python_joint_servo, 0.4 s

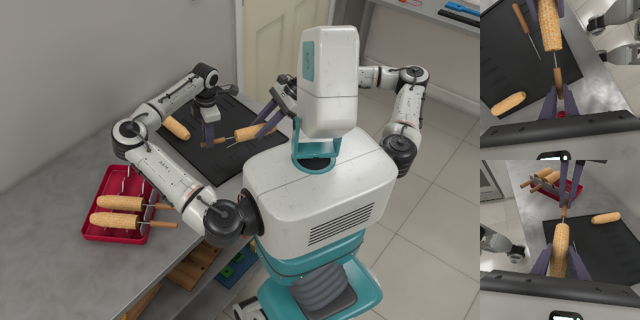R joints 93 51 -94 106 -61 51 -40, 463 -55 120, 5 70 -72, 100 -9 -1, 39. L joints 106 27 -97 91 104 -92 -31, 477 113 128, 0 3 -100, -100 8 0, 15. Torso joints 330. Base. Camera -488 435 1134, 62 -28 -73, -42 -91 -2
right.servo_j([1.631, 0.886, -1.645, 1.850, -1.071, 0.892, -0.696])
right.gripper.move(0.039)
left.servo_j([1.853, 0.473, -1.694, 1.593, 1.807, -1.599, -0.547])
left.gripper.move(0.015)
torso.move(0.330)
base.move(0.000, 0.000, 0.000)

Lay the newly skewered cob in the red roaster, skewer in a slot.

right.servo_j([1.635, 0.864, -1.648, 1.856, -1.079, 0.864, -0.670])
right.gripper.move(0.035)
left.servo_j([1.847, 0.431, -1.677, 1.581, 1.822, -1.578, -0.525])
left.gripper.move(0.000)
